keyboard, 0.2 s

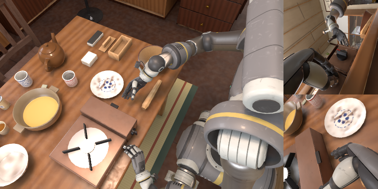R -61 809 459, -41 34 -84, -46 72 52, 81, tips 13 -10 103, 18 89 104, 3 90 105, -11 90 102, -24 88 86. L -50 914 247, -65 34 68, -18 80 -57, 4, tips 13 -30 104, 18 -46 105, 5 -47 104, -10 -48 102, -23 -44 92. Camera 945, 0 86 50, 100 0 0

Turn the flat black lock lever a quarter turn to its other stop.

L> r1 i6 q1 l5 x4
